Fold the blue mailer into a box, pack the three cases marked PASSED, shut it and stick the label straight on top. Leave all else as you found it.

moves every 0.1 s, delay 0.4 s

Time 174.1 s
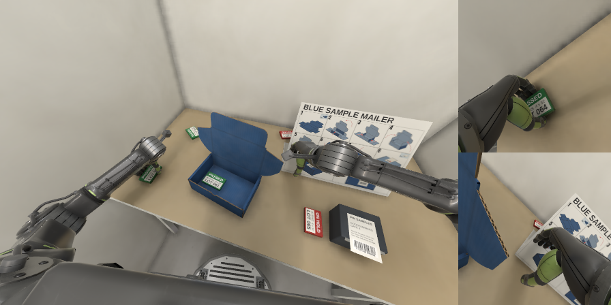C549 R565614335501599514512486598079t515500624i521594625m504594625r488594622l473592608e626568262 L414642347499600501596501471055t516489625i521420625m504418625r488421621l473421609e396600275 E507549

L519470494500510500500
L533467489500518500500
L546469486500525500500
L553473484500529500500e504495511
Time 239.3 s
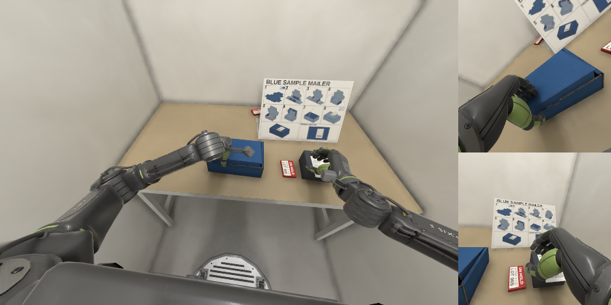C549 R579606330479573564548451572030t515525624i521570625m505569625r488570622l473571609e633574230 L499620345500600503484503401050t515485624i521421625m504419625r487421622l472419609e425597301 E507549

R518500489505498482500 L501503499499500500500
R518501489505498482500
R515501491504498485500
R512501493503499488500 L500500499m500499500
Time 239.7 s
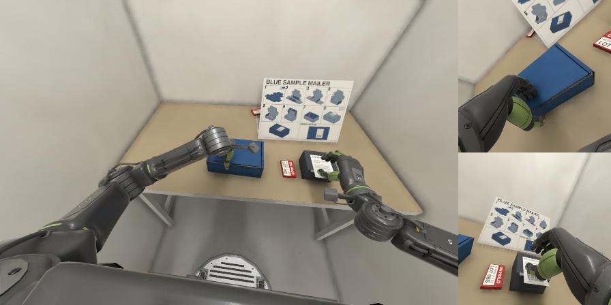C549 R588607325497573569531435570030t515525624i521570625m505569625r488570622l473571609e635566224 L501623344499600496485496401049t515486624i521420625m504422625r487420622l472419609e428597302 E507549

R507500495502499493500
Li501501500
Lm499499500
Lm499499500
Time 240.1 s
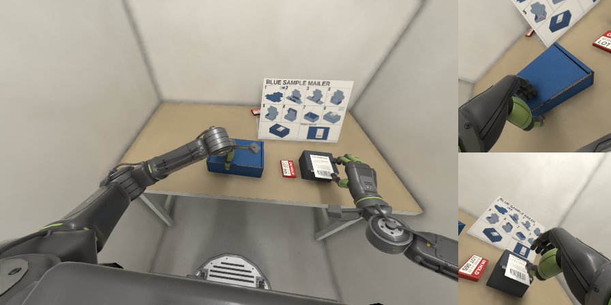C549 R595607322511567573513426566030t515525624i521570625m505569625r488570622l473571609e635561221 L502623345499600495485495401049t515486624i521421625m504422625r487420622l472419609e428597302 E507549

hold
Lm500498500
hold
R498499500
Li500500501m500499501
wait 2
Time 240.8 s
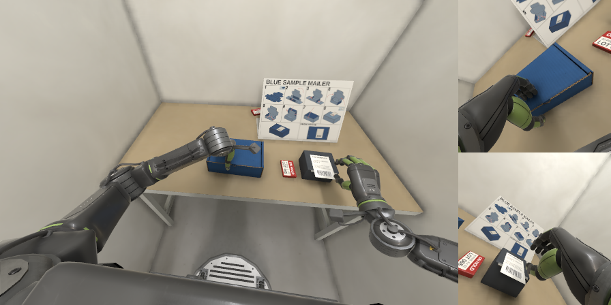C549 R596607321512567574511425566030t515525624i521570625m505569625r488570622l473571609e635560221 L502623344499600495485495401050t515486624i521421625m504420625r487420622l472419609e428597302 E507549

hold
L499502500
L499504500m501500500
hold
L498502499i500499499
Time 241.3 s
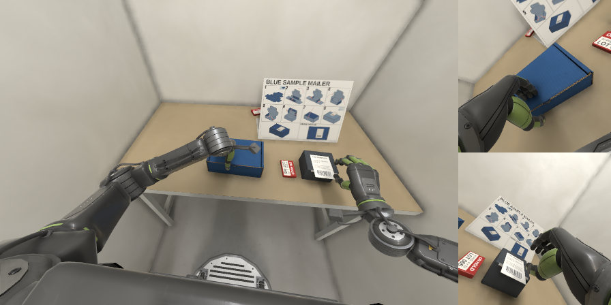C549 R596607322512567574511425566030t515525624i521570625m505569625r488570622l473571609e635560221 L502623344499600495484495401050t515486624i521421626m504420626r487420622l472419609e428597302 E507549

hold
hold
R499510497504501499500 L498495500t500495500i500505500m499505500r500505500l500504500
R498522495509501498500 L497487503
R498535495513500498500 L496479514m499505500r500505500l500504500
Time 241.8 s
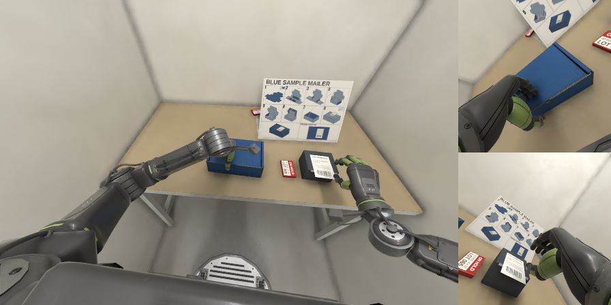C549 R596607322512567574511425566030t515525624i521570625m505569625r488570622l473571609e635560221 L502624345499600496484496401050t515486624i521421625m505420625r487420622l472419609e428598302 E507549

R499541497514500498500e490544508 L493477524501500500500t500496500i500504500m500505500r500505500l500504500
R499533506509500498500 L490479533502500499500t500496500i500504500m500505500r500505500l500504500
R500517516504500499500 L488482538503500499500i500504500m500505500r500505500l500504500
R501506516 L488483540t500496500i500504500m500505500r500505500l500505500
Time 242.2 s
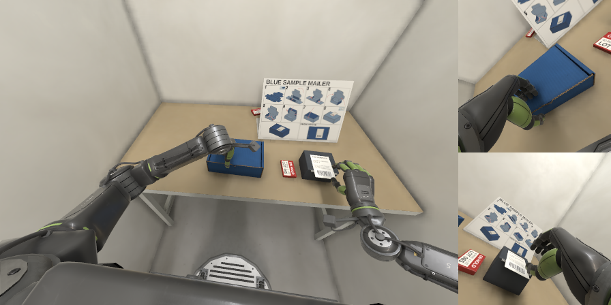C549 R596616321514558581510418557030t515525624i521570625m505569625r488570622l473571609e634570222 L501620347499600495484495401041t515481624i521426625m504425625r487425622l472422609e428595303 E507549

R501501512 L489485538502499500500t500496500i500504500m500505500r500505500l500505500
L491488530502499500500t500496500i500504500m500505500r500505500l500505500e502486507
R500498501 L493492520502500500500t500496500i500504500m500505500r500505500l500505500
L496495509t500496500i500504500m500505500r500505500l500505500
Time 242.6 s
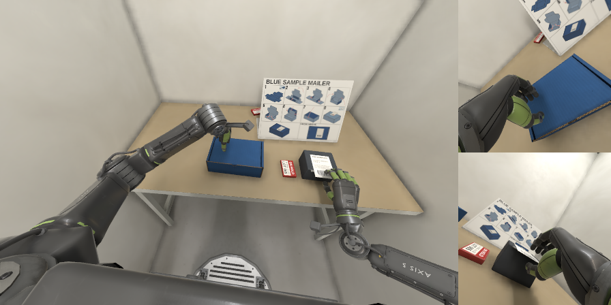C549 R596625326515550585509413549030t515525624i521570625m505569625r488570622l473571609e631581226 L497612363500600498484498401032t515478624i521430625m504431625r487431622l472427609e428589307 E507549

L498498502t500496500i500504500m500505500r500505500l500506500
Lt500496500i500504500m500505500r500505500l500506500
R499499499 Lt500496500i500504500m500505500r500505500l500506500
Lt500496500i500505500m500506500r500505500l500506500
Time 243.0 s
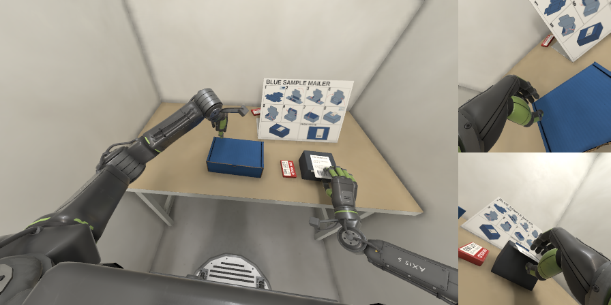C549 R597626327515550585509414550030t515525624i521570625m505569625r488570622l473571609e630582226 L494609373500600500485499401022t515473624i521435625m504437625r487437622l472434609e429585309 E507549

Lt500495500i500505500m500506500r500505500l500506500
Lt500495500i500505500m500506500r500505500l500506500
Lt500495500i500505500m500505500r500505500
Lt500495500i500505500
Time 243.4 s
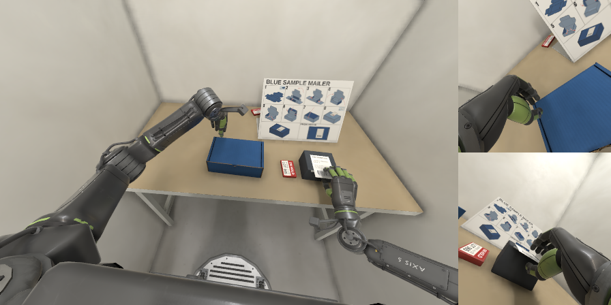C549 R597626327515550585509414550030t515525624i521570625m505569625r488570622l473571609e630582226 L494608373500600500485500401013t515469624i521439625m504442626r487442622l472440609e429585309 E507549

L498499499t500495500i500505500
Lt500495500
Lt500498499m500500499
Rt500504500i500495500m499495500r500495500l500495500 Lt501491497i499506498m500502499
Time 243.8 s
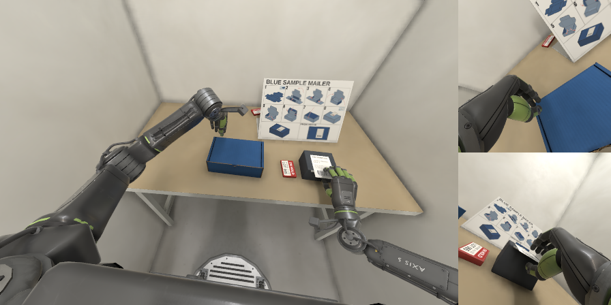C549 R597626327515550585509414550030t515525624i521570625m505569625r488570622l473571609e630582226 L494608373500600500485500401000t515463624i521446626m504449626r487449622l472447610e429585309 E507549

Lt501487495i499508497m501503498
Rr500495500 Lt501485494i499509496m501503498
Rt500503500i500495500m500495500r500494500l500495500 Lt501495498i500504498m500501499
Rt500503500i500495500m500495500r500495500 Lt501498499i500503499m499500500
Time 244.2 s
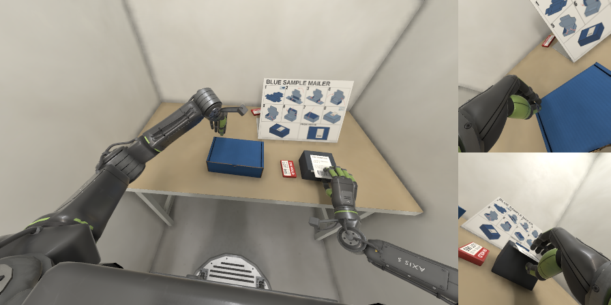C549 R597626327515550585509414550029t515525624i521569625m504569625r488569622l473571609e630582226 L494608373500600500485500401000t515459624i521449626m504450625r487449622l472447609e429585309 E507549

Rm500495500r500494500l500495500 Li500503499
Rt500503500i500495500m500495500r500494500l500495500 Lt500498499
Rt500503500i500495500m500495500r500494500l500495500 Li499503499m501500500
Rt500503500i500495500m500495500r500494500l500495500
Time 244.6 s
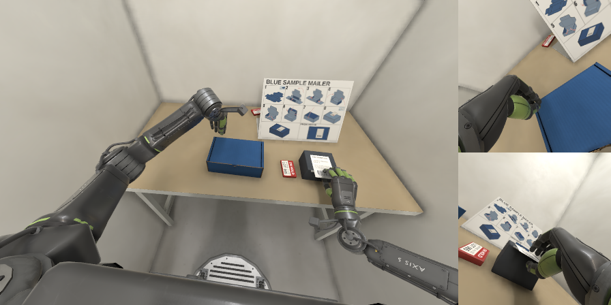C549 R597626327515550585509414550018t515530624i521562625m504562625r488561622l473564609e630582226 L494609373500600500485500401000t515458623i522449626m504451625r487449622l472447609e429585309 E507549

Rt500504500i500495500m500495500r500495500l500495500
Rt500504500i500495500m500495500l500495500
Rt500504500i500495500
Rt500504501m500499500
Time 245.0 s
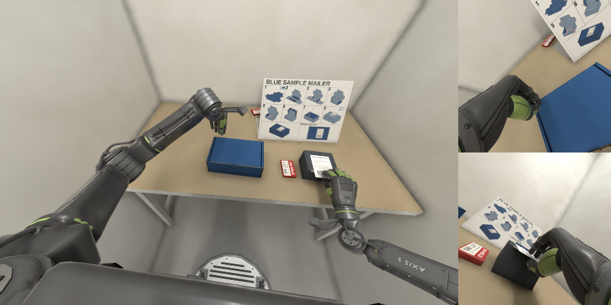C549 R597626327515550585509414550010t515532624i521557626m504557625r488555622l473559609e630582226 L494608373500600500485500401000t515459623i521449626m504450625r487449622l472447609e429585309 E507549

Rt500504499i499497499m501498499r500496500l500495500
Rt501510497i499495498m501497498
Rt501514494i499493496m501495497
Rr501496498
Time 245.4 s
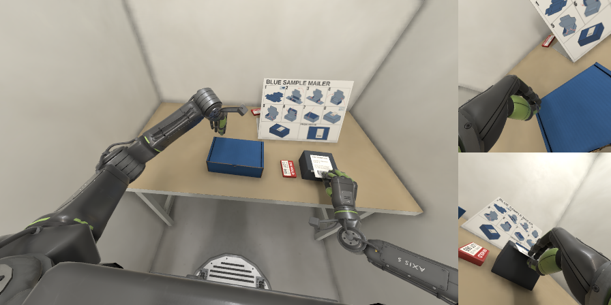C549 R597626327515550585509414550003t515535624i522553626m504553626r488551622l472553609e630582226 L494608373500600500485500401000t515459623i521449626m504450625r487449622l472447609e429585309 E507549

R499500499500500500500t501514495i499492497m500494498
R499499499t501512496
R499496499
R499493499t501513496
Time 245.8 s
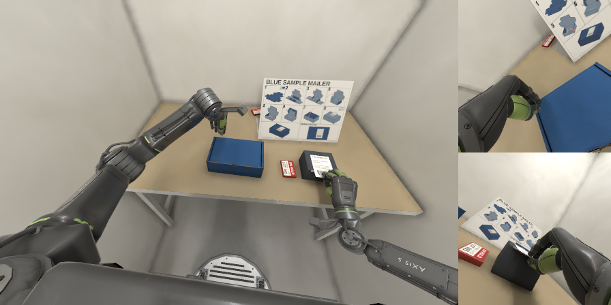C549 R597625327515550585508413549000t515538624i521551625m504552625r487550623l472549609e630582226 L494608373500600500485500401000t515459623i521449626m504450625r487449622l472447609e429585309 E507549

R499488498
R499484497
R498481496
R498475494502500500500
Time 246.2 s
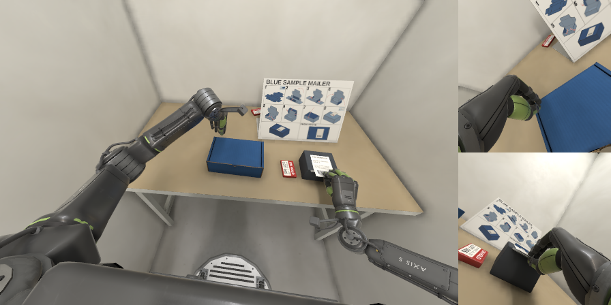C549 R597624327515550585508413549000t515538624i521550625m504551625r488549622l472549609e631581226 L494609373500600500485500401000t515459623i521449626m504450625r487449622l472447609e429585309 E507549

R498467491504500499500 L499499499
R492464490506500500500
R482465493507501501500
R469473501506502503500 Lt501496500
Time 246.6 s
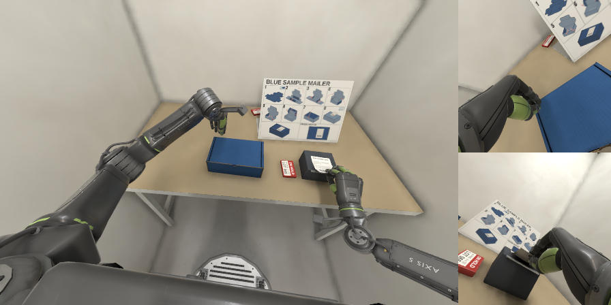C549 R596616326515549586509413549000t515540624i521551625m504551625r488546621l472549609e632576225 L494608373500600500485500401000t515459623i521449626m504450625r487449622l472447609e429585309 E507549

R456484511505502505500
R447492518503503506500e476557531
R443496521502503507500 Lt500497499
R442497521501502507500
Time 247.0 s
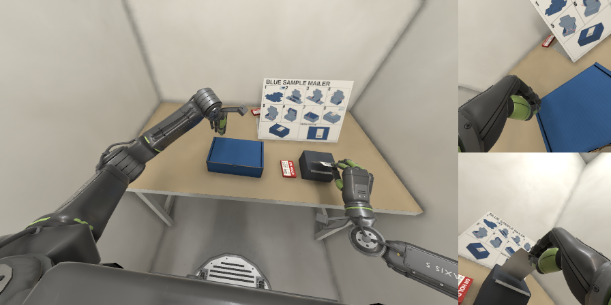C549 R591603324515543589509410542000t515540624i521551625m504551625r488546621l472549609e633572224 L494608373500600500485500401000t515459623i521449626m504450625r487449622l472447609e429585309 E507549

R443497520501503507500 Li500503499
R443497520501503508500e445543540
R442497520502503508500e443533539
R442497521502502507500e439526537
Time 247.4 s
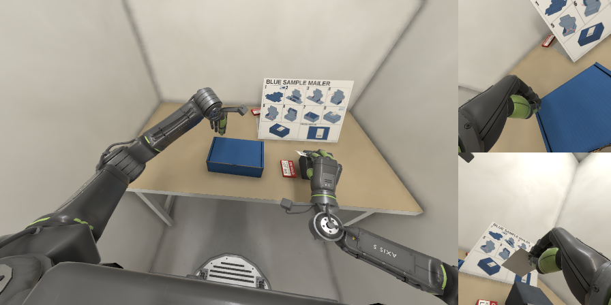C549 R566600333515541590521410537000t515540624i521551625m504551625r488546621l472549609e619600239 L494608373500600500485500401000t515458624i521448626m504450625r487449622l472447609e429585309 E507549

R442497521501502507500e437520532
R444497520501503508500e438513529
R445496519501503508500e439506526
R454497516501502506500e449502520
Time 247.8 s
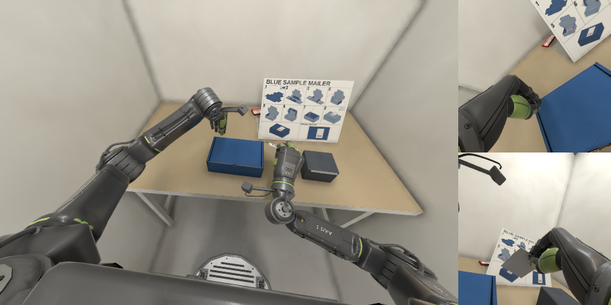C549 R542600342515540590533412534000t515540624i521551625m504551625r488546621l472549609e594616256 L494608373500600500485500401000t515458624i521448626m504450625r487449622l472447609e430585309 E507549

R467497511501501504500e464499513
R481498506501500503500
R493498502
hold
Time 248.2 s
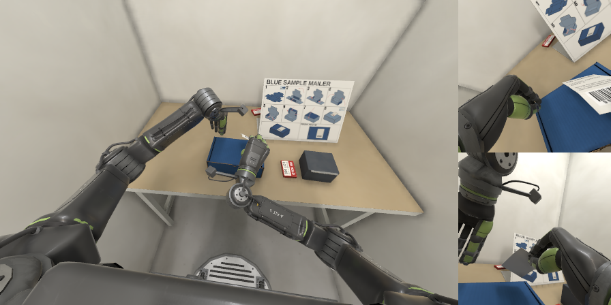C549 R520599351514541590543415531000t515540624i521551625m504551625r488546621l472549609e569619267 L494608372500600500485500401000t515458624i521448626m504450625r487449622l472447609e430585309 E507549

hold
hold
hold
hold
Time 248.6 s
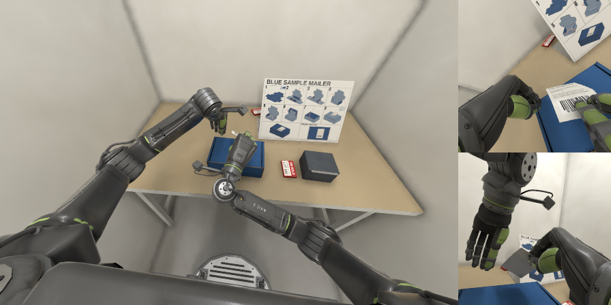C549 R514599353514540591546416530000t515540624i521551625m504551625r488546621l472549609e563619268 L494608372500600500485500401000t515458624i521448626m504450625r487449622l472447609e430585309 E507549

R503500499
hold
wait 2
R502507499 Lt501497499i499504499
R504516499500501501500
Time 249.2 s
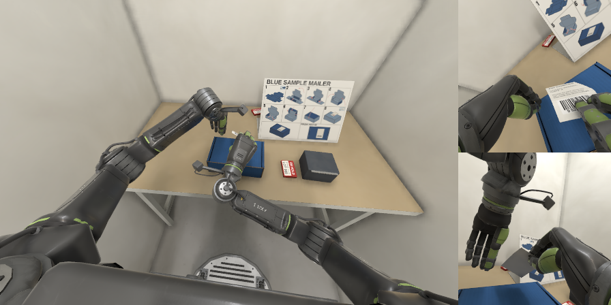C549 R515599353513540591546416531000t515540624i521551625m504551625r488546621l472549609e564619268 L494608372500600500485500401000t515458624i521448626m504450625r487449622l472447609e430585309 E507549

R506526499
R506531498t501510496m500495497 L502499499i500503499
R504527496500500501500 L511502499
R501521494e501503495 L522505499t500497499
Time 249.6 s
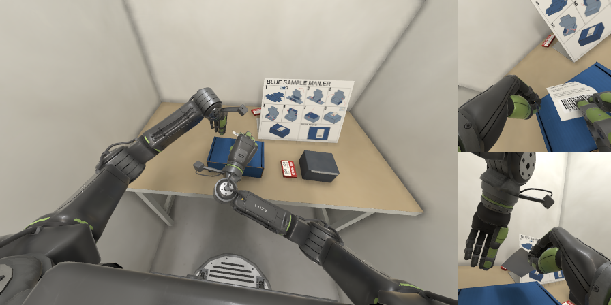C549 R515601353513540590546416530000t515540624i521551625m504551625r488546621l472549609e564620267 L494608372500600500485500401000t515458624i521448626m504450625r487449622l472447609e430585309 E507549

R500515493 L527507499
R500511493 L525506500
R500508493 L515503499
R499505495 Li500501499
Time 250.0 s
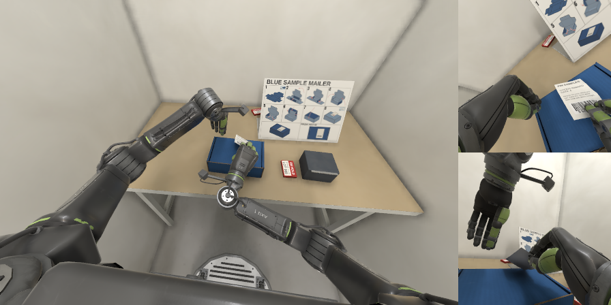C549 R517613352514541590547417530000t515540623i521551625m504550625r488546621l472549609e566622263 L497609373500600500485500401000t515459624i521450626m504450625r487449622l472447609e434585310 E507549

L500499499
hold
R501499499 Lt501497499
R501499499m501497498 Lt501497499
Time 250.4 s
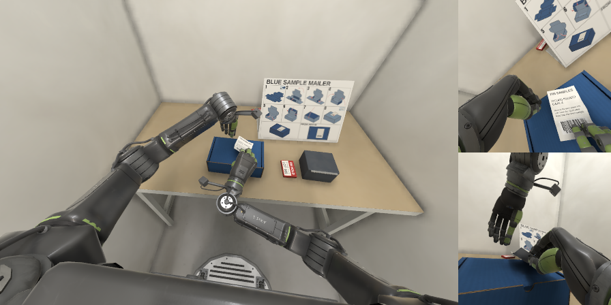C549 R516618350513541590547417530000t515540623i521551625m503550625r488546621l472549609e565623261 L505612373500600500485500401000t514459624i521450626m504450625r487449622l472447609e439586310 E507549

Li500499500
hold
L501499499
L502498499
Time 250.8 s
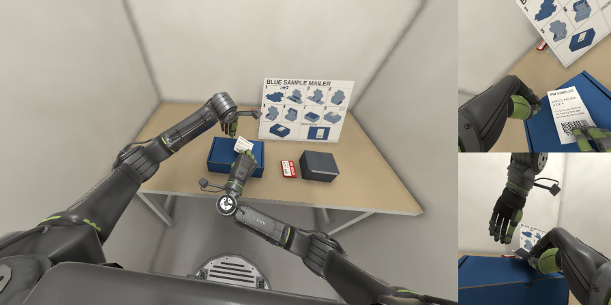C549 R517618350513541590547417530000t515539623i521551625m503550625r488547621l472549609e565623261 L505612373500600500485500401000t514460624i521451625m504450625r487449622l472447609e439586310 E507549

Lt500497498
hold
hold
hold
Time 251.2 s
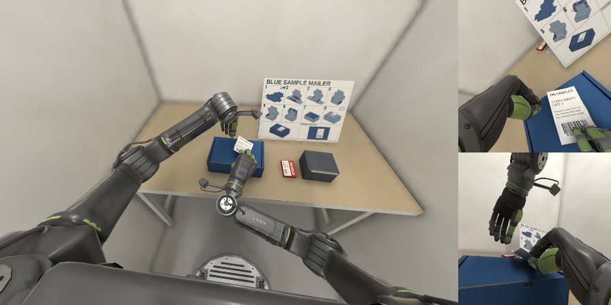C549 R517618350513541590547417530000t515540623i521551625m504550625r488547621l472549609e565623261 L505612373500600500485500401000t514460624i521451625m504450625r487449622l472447609e439586311 E507549

L508502499
L517505499
L526512498
L529517498
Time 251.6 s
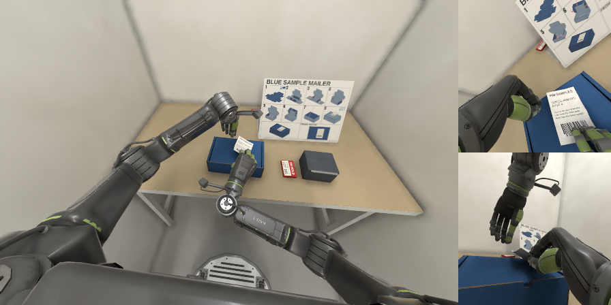C549 R517618350513541590547417530000t515540623i521551625m504550625r488547621l472549609e565623261 L506612373500600500485500401000t514461624i521451625m504450625r487449622l472447609e439586311 E507549

Rt500510497r500498499 L522520498
L511519498
L503516498
L500512499
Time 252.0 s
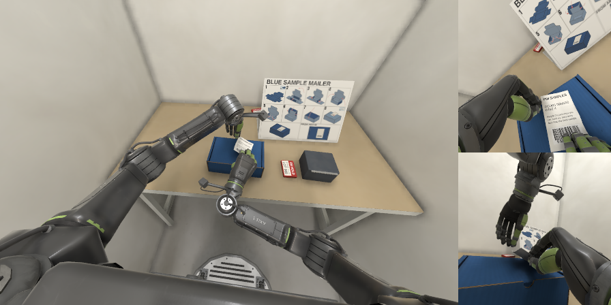C549 R517618350514541590547417530000t515540623i521551625m504550625r488547621l472549609e565623261 L514616373500600500485500401000t514461623i521451625m504450625r487449622l472447609e448587310 E507549

Ri500496498m500494498 L500509499
L500508499t502489497i500502499m500501500
Rt502513495i500499499m500493497 Lt503482494i500506497m500503499
Lt503481493i499506497
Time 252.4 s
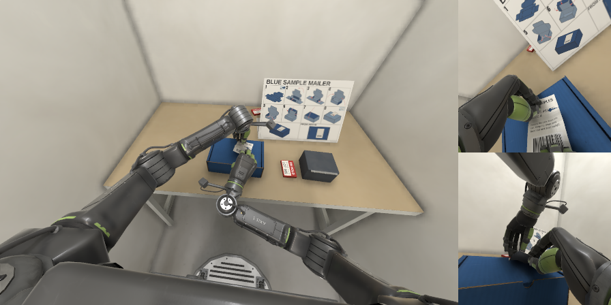C549 R517618350514541590547417530000t514538624i520548625m504552625r488546621l472549609e565623261 L518623373500600500485500401000t514461624i521451625m504452624r487449622l472447609e450590309 E507549

L499508500i499506497
Lt504482493
Rt502510497i500499500m501495498
Rt501503499m500498499r500499500 L498507499i499506497
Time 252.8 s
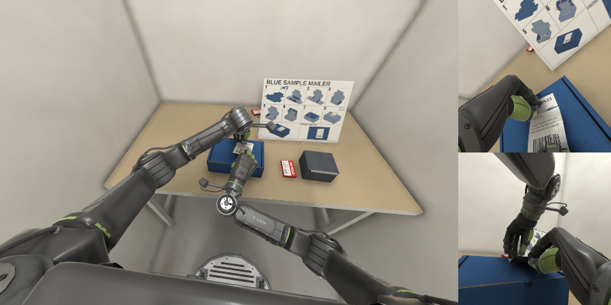C549 R517618350514541590547417530000t514538624i521548624m503553626r488546621l472549609e566623262 L518624373500600500485500401000t513460623i522453624m504452624r487449622l472447609e451590310 E507549

Rt500499500i500501500m500501500r500501500l500501500 L499505499
Rt500497500i500504500m500503500r500504500l500504500
Rt500495500i500506500m500505500r500502499l499505500
Rt501492500i500511501m500511499r500512500l499513501
Rt501492500i500510501m500508499l500511500
R499499495t502493500i500508501
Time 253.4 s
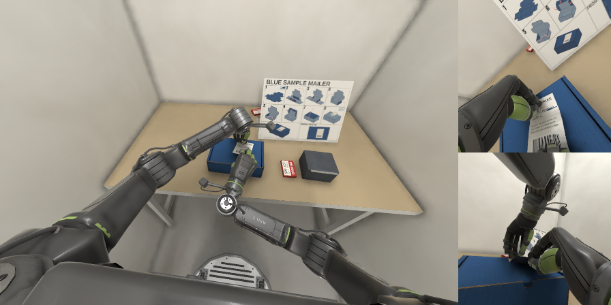C549 R517618350514541590547417530000t514536624i521548624m503553626r488547621l472549609e565623262 L518624373500600500485500401000t513459623i521454624m504452624r487449622l472447609e450590310 E507549

R498499490m501500500r500507501l501505499
R497498483500499499500t502498500
R496497477500498497500t502501499m500499500 L498504499
R497498475500496493500t501502499i500501500
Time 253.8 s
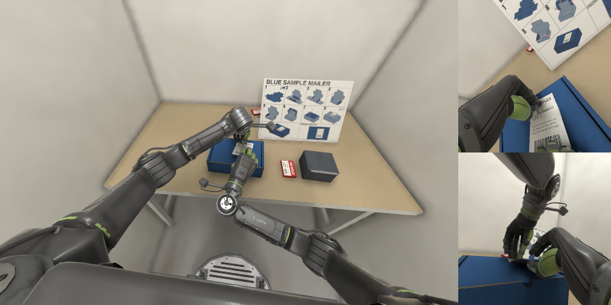C549 R517618350514541590547417530018t513528624i521559625m504563625r488558621l472561609e565623262 L518624373500600500485500401000t513459623i521454624m504452624r487449622l472447609e450590309 E507549

R500498478500493488500t501503499
R503500483499491485500e528496497
R503500485499491484500t500503500e529493499 L499504499
R503500486499491484500
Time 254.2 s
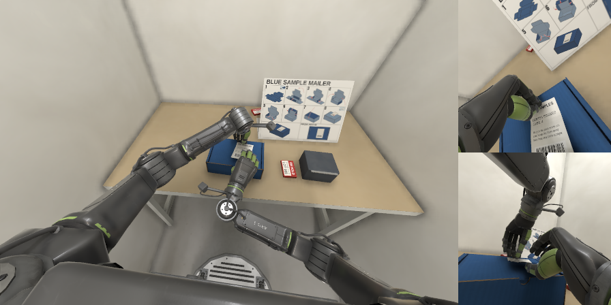C549 R516618344514540591544416531022t516525624i521562625m504562625r488563621l472565609e568624257 L518624373500600500485500401000t512458623i521454624m504451625r487449622l472447609e450590309 E507549

R504502485498491485500t499502500
R506507486494492490500
R507513487490493495500
R508520490486495498500t499500501
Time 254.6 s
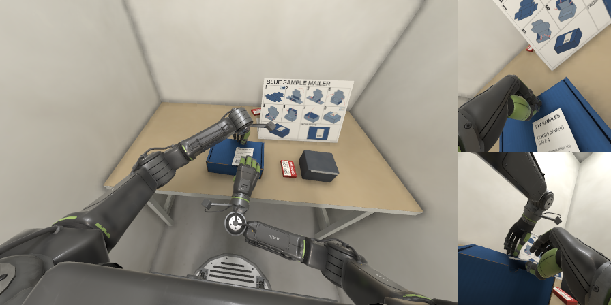C549 R517618337511539592520409536019t516528624i521562625m504562625r488563622l472565609e580622256 L518624373500600500485500401000t512458623i521454624m504451624r487449622l472447609e450590309 E507549

R509525494483496500500
R508526503485498501500
R507523511489500501500e504496505
R505517514t500502500
